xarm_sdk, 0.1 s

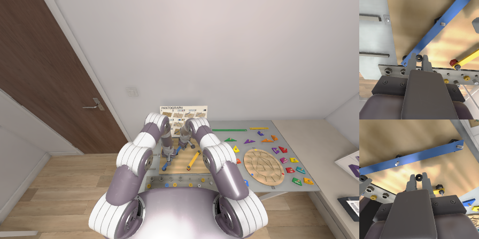R 510 -46 77, 0 0 -100, 77 -64 0, 18. L 415 67 76, 0 0 -100, -11 -99 0, 18. Base. Camera 24 -1 955, 67 -1 -74, -2 -100 0
right.set_servo_cartesian([510.4, -46.5, 76.6, -179.9, -0.1, 50.0])
right.set_gripper_position(166)
left.set_servo_cartesian([415.5, 66.8, 76.5, -179.9, -0.2, -6.1])
left.set_gripper_position(164)
base.move(0.0, 0.0, 0.0)

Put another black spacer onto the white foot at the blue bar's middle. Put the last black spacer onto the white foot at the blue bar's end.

right.set_servo_cartesian([547.5, -35.2, 77.7, -180.2, -0.5, 50.0])
right.set_gripper_position(4)
left.set_servo_cartesian([425.1, 62.3, 76.8, -179.9, -0.5, -6.2])
left.set_gripper_position(2)
base.move(-0.1, 0.0, 0.0)
